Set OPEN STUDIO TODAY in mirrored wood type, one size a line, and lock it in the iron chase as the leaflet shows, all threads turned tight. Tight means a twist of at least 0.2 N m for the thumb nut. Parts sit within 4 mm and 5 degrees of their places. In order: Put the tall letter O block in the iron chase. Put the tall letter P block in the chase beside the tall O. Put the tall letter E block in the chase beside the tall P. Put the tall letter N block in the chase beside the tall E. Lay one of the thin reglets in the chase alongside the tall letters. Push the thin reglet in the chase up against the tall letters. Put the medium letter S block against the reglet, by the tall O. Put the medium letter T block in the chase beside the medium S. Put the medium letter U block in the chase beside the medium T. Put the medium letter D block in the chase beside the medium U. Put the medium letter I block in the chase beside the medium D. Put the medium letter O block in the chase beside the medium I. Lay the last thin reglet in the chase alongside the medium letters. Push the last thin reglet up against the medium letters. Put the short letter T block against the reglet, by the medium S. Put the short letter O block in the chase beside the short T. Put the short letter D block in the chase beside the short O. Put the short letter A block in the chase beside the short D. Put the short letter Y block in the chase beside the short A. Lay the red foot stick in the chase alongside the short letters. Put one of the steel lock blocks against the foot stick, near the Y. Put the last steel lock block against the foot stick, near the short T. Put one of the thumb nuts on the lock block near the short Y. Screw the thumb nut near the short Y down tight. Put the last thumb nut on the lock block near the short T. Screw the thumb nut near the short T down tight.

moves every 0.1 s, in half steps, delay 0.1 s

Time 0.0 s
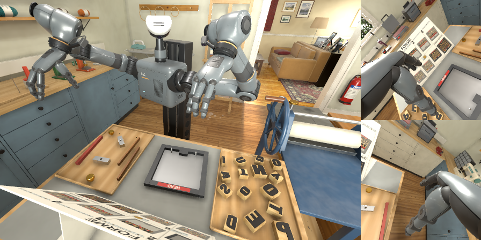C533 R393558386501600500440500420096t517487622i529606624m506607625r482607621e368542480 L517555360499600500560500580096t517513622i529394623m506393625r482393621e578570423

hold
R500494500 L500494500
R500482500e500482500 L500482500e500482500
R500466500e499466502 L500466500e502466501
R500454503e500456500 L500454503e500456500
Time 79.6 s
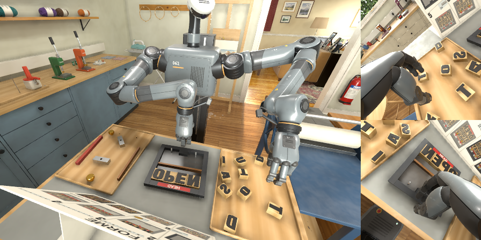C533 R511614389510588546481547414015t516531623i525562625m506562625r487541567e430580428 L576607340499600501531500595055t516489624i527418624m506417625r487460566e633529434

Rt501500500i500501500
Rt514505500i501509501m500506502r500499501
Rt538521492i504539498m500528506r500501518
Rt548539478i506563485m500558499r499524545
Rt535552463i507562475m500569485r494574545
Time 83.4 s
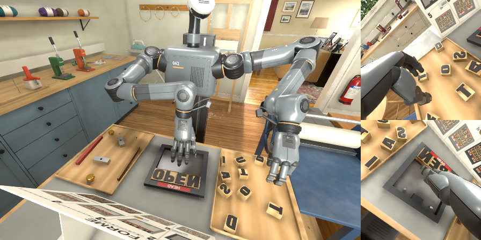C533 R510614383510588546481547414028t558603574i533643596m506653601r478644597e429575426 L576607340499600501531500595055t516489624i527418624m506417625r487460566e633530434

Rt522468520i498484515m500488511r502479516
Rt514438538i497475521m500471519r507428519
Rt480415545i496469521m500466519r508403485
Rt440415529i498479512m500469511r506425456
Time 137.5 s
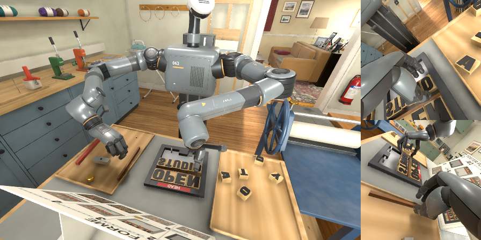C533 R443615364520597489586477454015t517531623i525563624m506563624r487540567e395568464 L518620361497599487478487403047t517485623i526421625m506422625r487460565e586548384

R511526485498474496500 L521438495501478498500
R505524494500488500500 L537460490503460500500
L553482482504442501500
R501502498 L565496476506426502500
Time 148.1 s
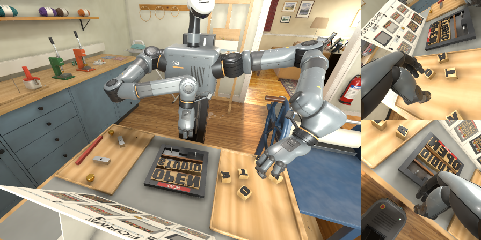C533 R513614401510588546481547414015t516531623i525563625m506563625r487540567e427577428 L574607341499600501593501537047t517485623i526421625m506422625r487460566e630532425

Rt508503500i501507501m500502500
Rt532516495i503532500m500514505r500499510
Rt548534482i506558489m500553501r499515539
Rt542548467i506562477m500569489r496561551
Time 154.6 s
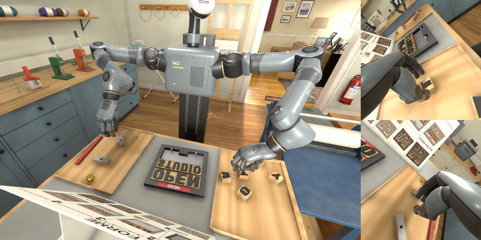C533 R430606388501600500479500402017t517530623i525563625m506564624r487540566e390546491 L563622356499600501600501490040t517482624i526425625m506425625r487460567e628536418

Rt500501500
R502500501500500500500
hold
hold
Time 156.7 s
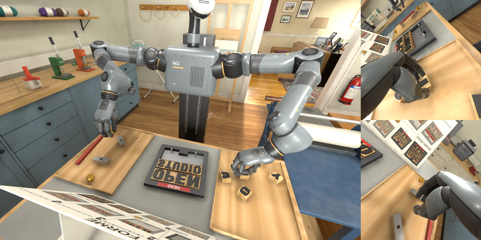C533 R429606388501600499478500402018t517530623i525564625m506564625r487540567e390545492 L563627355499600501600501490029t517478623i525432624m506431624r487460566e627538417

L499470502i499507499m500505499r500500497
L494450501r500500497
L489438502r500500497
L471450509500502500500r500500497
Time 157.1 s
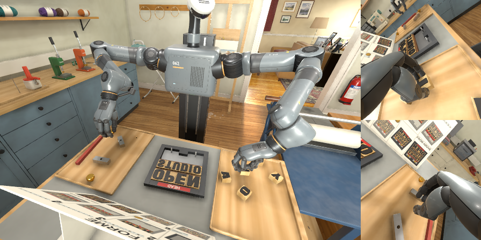C533 R429606388501600499478500402018t517530623i525564625m506564625r487540567e390545492 L562619356499600500600501490028t516477623i525432625m506431624r487460562e628536418

L449470515500504500500e493490492
L423488523r500499497e485498477
R498500499 L401496527500504500500e479502467
L387500531500506500500
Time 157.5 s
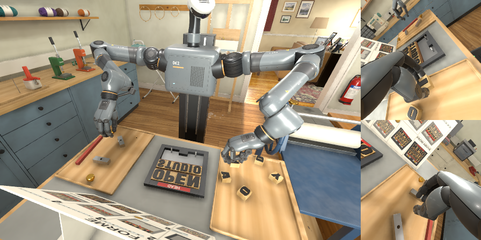C533 R429606388501600499478500402018t517530623i525564625m506564625r487540567e390545492 L549613359499600501599501488028t516477623i525432625m506431624r487459558e627534417

L384498534500506500500r500499499
L382498535500504500500
L382498535499504502500
L384498534500506503500e443508443
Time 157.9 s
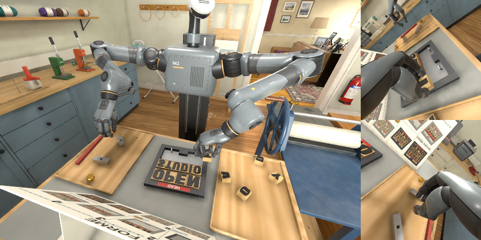C533 R429606387500600499478500402018t517530623i525564625m506564625r487540567e390545492 L524613367500600501599500484028t516477623i525432625m506431624r487458557e620536407

L382500532500506503500e431502442
L385500532499504502500
L390500531499504502500
L405506527499504502500
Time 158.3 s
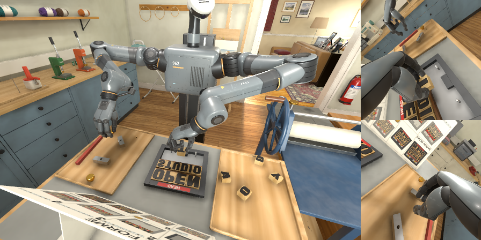C533 R428606387501600500478500402018t517530623i525564625m506564625r487540567e390545492 L500613374500600502598500480028t516477623i525432625m506431624r487458557e605538394

L427516521499504502500
L456526512e457508481
L479534505
L494526501
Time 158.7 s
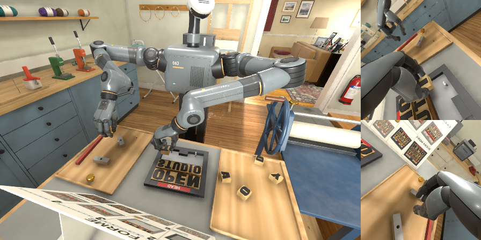C533 R428606387501600499478500402018t517530623i525564625m506564625r487540567e390545492 L486617378500600501597500478028t516477623i525432625m506431624r487458557e593540387

L500512500
hold
hold
L503510500500498503500
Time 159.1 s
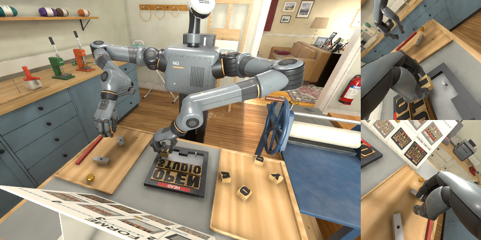C533 R429606387501600499478500402018t517530623i525564625m506564625r487540567e390545492 L485620377499600501598501478028t516477623i525432625m506431624r487458557e591542386

L503520500501498506500t503488497r500499499
L502524501501496506500
L500522500501496506500
L499520502
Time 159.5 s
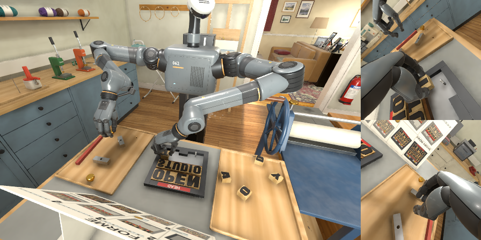C533 R429606387501600499478500402018t517530623i525564625m506564625r487540567e390545492 L486623377496600502598504480028t518477623i525432625m506432624r486457556e592544387

L498516499
L498508499
hold
hold
Lt500494499i500504499m500502499
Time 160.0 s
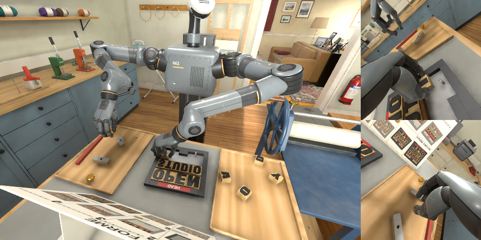C533 R429606388501600499478500402018t517530623i525564625m506564625r487540567e390545492 L485626377495600502598506480028t518477623i525432625m506432624r486457556e592546386

Lt500501500i500501500m500501500
Li500499500m500499500
Lt500501500i500498500m500498500
Lt500501500i500497500m500497500
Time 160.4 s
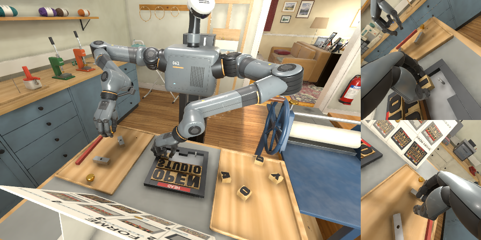C533 R429606388501600499478500402018t517530623i525564625m506564625r487540567e390545492 L485626377495600502598506480031t517479623i525432625m506431624r486457556e592546386

L500500500t500502500i500496500m500497500
Li500495500
hold
Lt500499500i500497500m500499500
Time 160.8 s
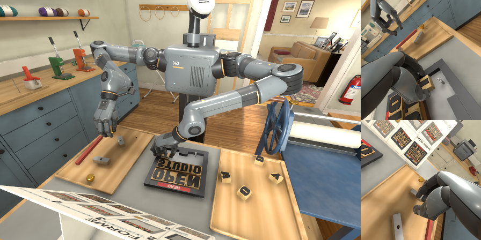C533 R429606387501600499478500402018t517530623i525564625m506564625r487540567e390545492 L485626377495600502598505480036t517481623i526428625m506428624r486457556e592546386

hold
L500492500
L500476500i500501500
L505460496500502500500i500499500m500499500r500501502
L517452490500506500500i500499500r500501505
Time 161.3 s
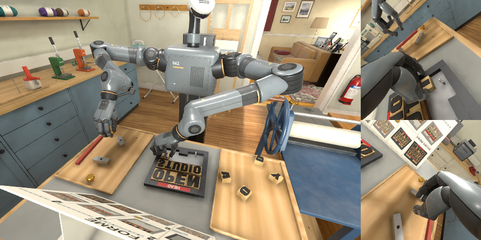C533 R429606387501600499478500402018t517530623i525564625m506564625r487540567e390545492 L485625377495600502598505480037t517480623i526426625m506427624r486457556e592545387

L536462482500510500500t500501500i500499500r500501505
L555480469501514498500i500501500r500501505
L574494457501520498500i500501500r500501505e537506517
L589498446500526497500r500501504e534506518
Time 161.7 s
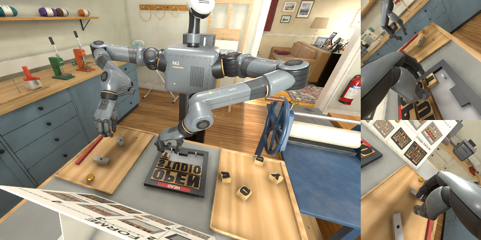C533 R428606388501600499478500402018t517530623i525564625m506564625r487540567e390545492 L492616373495600502596505474038t517480623i526425625m506426624r487458562e598543389

Re501494498 L598500441500530497500r500501503e533510516
L605500438500530497500e528510516
L605500438500530497500e519506511
L605500438500530497500
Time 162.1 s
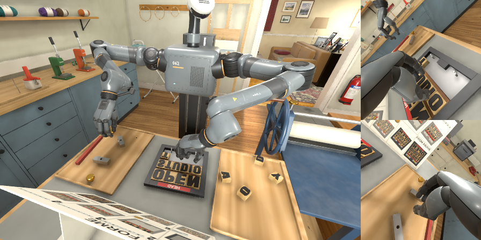C533 R428606387500600499478500402018t517530623i525564625m506564625r487540567e390545492 L512616361496600502589504455038t517480623i526426625m506426624r487460566e606545393

L603500437500530497500
L605502438500530497500
L604502440498530496500e492508494
L601502440498530496500e484506491
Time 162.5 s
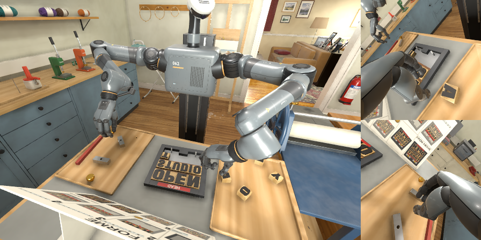C533 R428606387501600499478500402018t517530623i525564625m506564625r487540567e390545492 L535616348497600501577503436038t517480623i526426625m506426624r487460566e608547394

L589504446498526496500e479506487
L572514459501520496500
L549522471500514497500
L527532483500508497500
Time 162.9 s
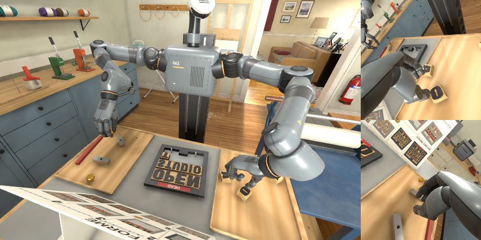C533 R429606387501600499478500402018t517530623i525564625m506564625r487540567e390545492 L552616338498600500565502424038t517480623i526426625m506426624r487460566e604549392

L512528494
hold
L500504500
L500500500
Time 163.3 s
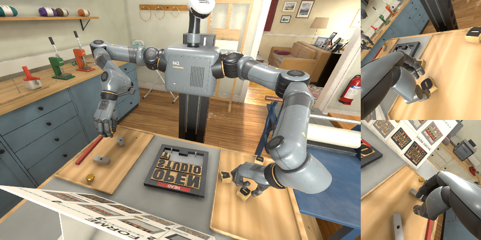C533 R429606387501600499478500402018t517530623i525564625m506564625r487540567e390545492 L557622335499600501561501420038t517480623i526426625m506426624r487460566e602552391

hold
L500504500
L500514500
L500522500
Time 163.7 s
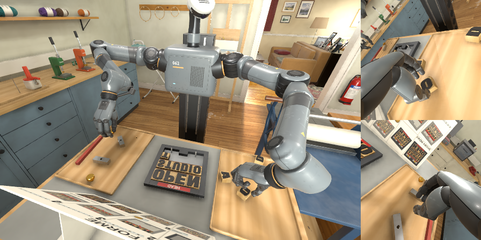C533 R429606387501600499478500402018t517530623i525564625m506564625r487540567e390545492 L557622335499600500561501421038t517480623i526426625m506426624r487460566e602552391

L500522500
L500516500
hold
hold
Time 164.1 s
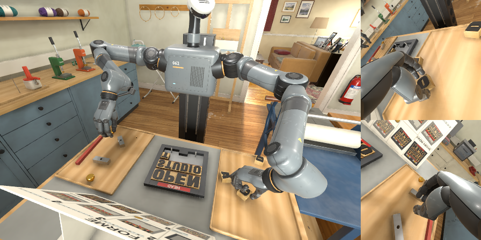C533 R429606387501600499478500402018t517530623i525564625m506564625r487540567e390545492 L557626335499600501561501421038t517480623i526426625m506426624r487460566e601554390

hold
Lt500496500i500505500m500505500
hold
Lt499496500i500505500m500505500
Lt499501500i500501500m500501500
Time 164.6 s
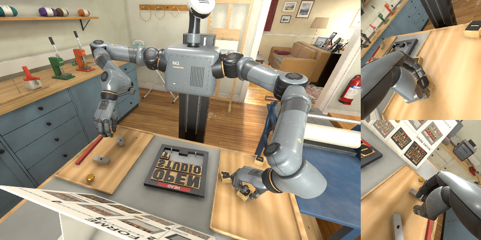C533 R429606387501600499478500402018t517530623i525564625m506564625r487540567e390545492 L557626335499600500561501421032t517478623i526429625m506430625r487460566e601554390

Lt500496499i500502499m500502499
Lt501490498i500504499m500504498r500500497
Lt502486497i500505499m500505498
Lr500500497
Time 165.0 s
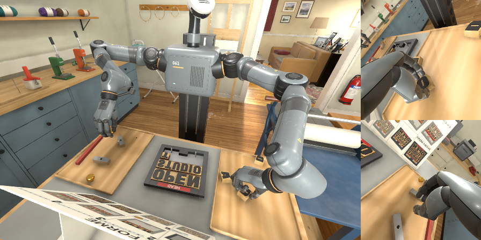C533 R429606387501600499478500402018t517530623i525564625m506564625r487540567e390545492 L557626335499600500561501421031t517478623i526431624m506431624r487460566e601554390

L500492500t501488498i499506499m500506499r500500497
L500478500r500500497
L499458502m500506498r500500497
L496444505500496500500r500500497
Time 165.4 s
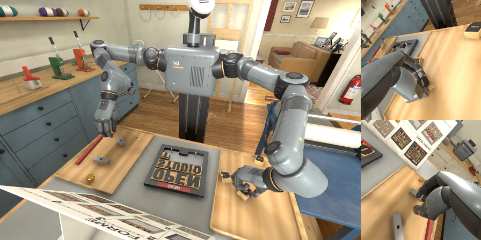C533 R429606387501600499478500402018t517530623i525564625m506564625r487540567e390545492 L557624335499600500561501421029t517477623i526430625m506431625r487460561e602553391

L486444509500484500500e518468509
L470460517500470500500
L450478528500452500500r500499498
L434492536500436500500
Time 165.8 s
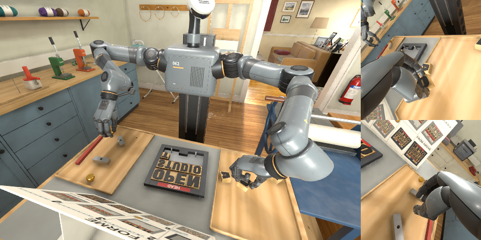C533 R429606387501600500478500402018t517530623i525564625m506564625r487540567e390545492 L554614337499600500570501428029t517477623i526431625m506431624r487460559e606547393

L422498545502424501500
L416500550500416500500r500498499e545464543
L420500548499418502500e534460538
L428500541498430503500e521464528
